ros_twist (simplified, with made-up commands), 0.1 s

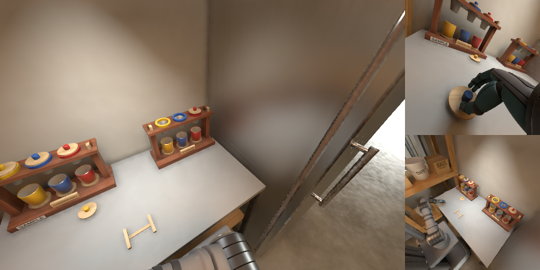R 311 484 29, 34 19 -92, 79 -58 17, 35, tips 13 16 104, 20 64 105, 5 63 106. Base. Camera 11 113 710, 66 -43 -62, -54 -84 0

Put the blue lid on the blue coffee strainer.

twist: {linear: {x: 0.000, y: 0.000, z: 0.000}, angular: {x: 0.00, y: 0.00, z: 0.00}}
gripper: {position: 0.024}
thumb: {thumb_x: 0.001, thumb_y: 0.051, thumb_z: 0.000}
index: {index_x: 0.000, index_y: -0.060, index_z: 0.000}
middle: {middle_x: 0.000, middle_y: -0.050, middle_z: 0.000}
cmd_vel: {linear: {x: 0.000, y: 0.000}, angular: {z: 0.00}}
